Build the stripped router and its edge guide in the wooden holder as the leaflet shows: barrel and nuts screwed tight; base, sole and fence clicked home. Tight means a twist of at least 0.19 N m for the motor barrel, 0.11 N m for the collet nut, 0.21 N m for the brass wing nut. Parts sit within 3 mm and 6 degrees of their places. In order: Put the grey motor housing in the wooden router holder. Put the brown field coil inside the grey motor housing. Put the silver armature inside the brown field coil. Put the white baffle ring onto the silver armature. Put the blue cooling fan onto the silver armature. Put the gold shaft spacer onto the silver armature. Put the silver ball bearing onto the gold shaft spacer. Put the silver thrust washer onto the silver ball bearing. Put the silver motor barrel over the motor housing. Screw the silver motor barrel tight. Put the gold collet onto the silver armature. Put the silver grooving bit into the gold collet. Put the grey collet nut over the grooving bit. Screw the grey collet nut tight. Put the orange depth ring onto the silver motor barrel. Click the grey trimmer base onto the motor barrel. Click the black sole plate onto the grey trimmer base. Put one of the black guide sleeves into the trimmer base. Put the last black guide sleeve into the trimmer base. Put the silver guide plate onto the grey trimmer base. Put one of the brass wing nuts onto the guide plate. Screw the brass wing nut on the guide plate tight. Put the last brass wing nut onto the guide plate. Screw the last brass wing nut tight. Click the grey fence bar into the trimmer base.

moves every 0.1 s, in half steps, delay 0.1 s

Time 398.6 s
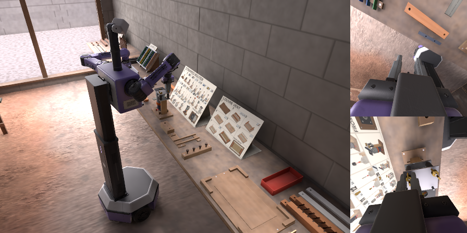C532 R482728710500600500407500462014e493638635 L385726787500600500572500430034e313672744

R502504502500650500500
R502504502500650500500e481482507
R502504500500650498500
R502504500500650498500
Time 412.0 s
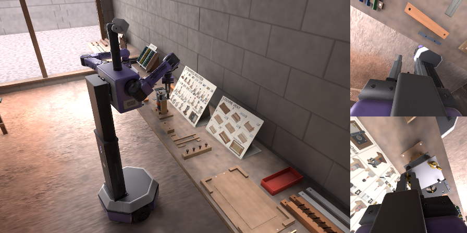C532 R482729710500600500400500498014e493638635 L385726787500600500572500430034e313672744

R500500500498652500500
R500500500500652500500e477478507
R500500500500652498500
R500500500500650498500
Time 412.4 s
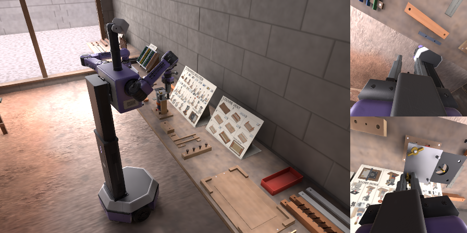C532 R482729710499600500431500572014e490635636 L385726787500600500572500430034e313672744

R500500500498650500500
R500500500498650500500e469478510
R500500500498650500500
R500500500498652500500
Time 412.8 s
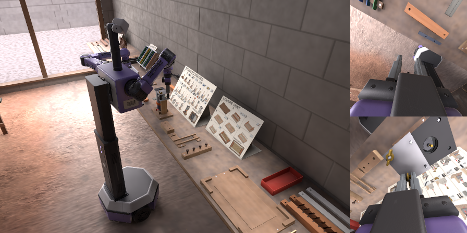C532 R482729710499600500506500600014e486632637 L385726787500600500572500430034e313672744

R500500500498650498500
R500500500498638498500
R500500500498620498500e463482513
R500500500500584500500
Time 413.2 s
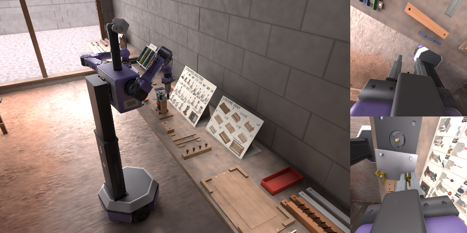C532 R482729710500600500575500566014e481629639 L385726787500600500572500430034e313672744

hold
R500500500500520500500
hold
hold
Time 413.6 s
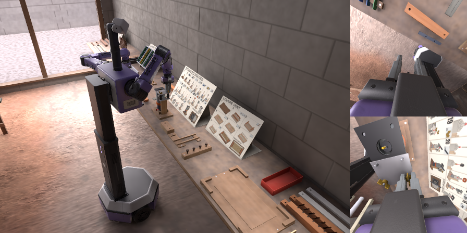C532 R482729710500600500590500543014e478627640 L385726787500600500572500430034e313672744

hold
R500500500500500500529
R500500500500494500500
R500500500500466500500
